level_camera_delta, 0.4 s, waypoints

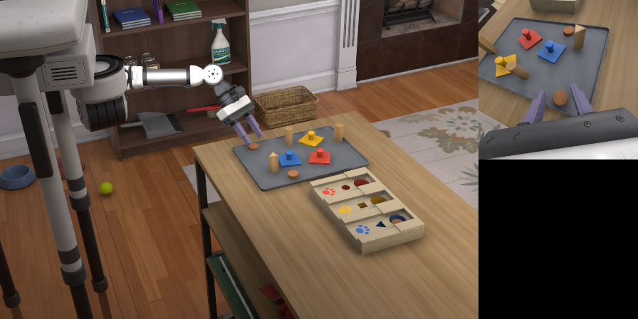R 4 920 1616, 52 74 -42, -63 0 -78, 47. Base. Camera 966, -2 53 85, 100 4 0

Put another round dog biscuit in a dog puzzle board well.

R499515501500500500500 B500500500
